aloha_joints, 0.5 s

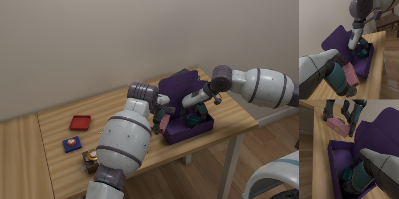R joints 72 33 -60 95 55 -66 4, 738 -41 833, -7 -8 -99, 68 73 -11, 28, tips 21 24 153, 22 89 154, 9 56 79. L joints 61 41 -39 108 56 -73 1, 709 137 925, 0 0 -100, -72 69 0, 55, tips 21 -12 153, 21 -120 156, 9 -55 79. Torso joints 483. Base. Camera -22 488 1716, 71 -30 -64, -41 -91 -3
[1.072, 0.709, -0.681, 1.892, 0.984, -1.276, 0.017, 0.46, 0.021, -0.012, 0.153, 0.021, -0.120, 0.156, 0.009, -0.055, 0.079, 1.264, 0.573, -1.049, 1.652, 0.968, -1.155, 0.070, 0.23, 0.021, 0.024, 0.153, 0.022, 0.089, 0.154, 0.009, 0.056, 0.079, 0.483, 0.000, 0.000, 0.000]

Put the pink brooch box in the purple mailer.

[1.072, 0.709, -0.681, 1.892, 0.984, -1.276, 0.017, 0.33, 0.021, -0.025, 0.153, 0.022, -0.108, 0.158, 0.009, -0.055, 0.079, 1.264, 0.574, -1.049, 1.653, 0.968, -1.155, 0.071, 0.33, 0.021, 0.017, 0.153, 0.021, 0.099, 0.155, 0.009, 0.056, 0.086, 0.483, 0.000, 0.000, 0.000]
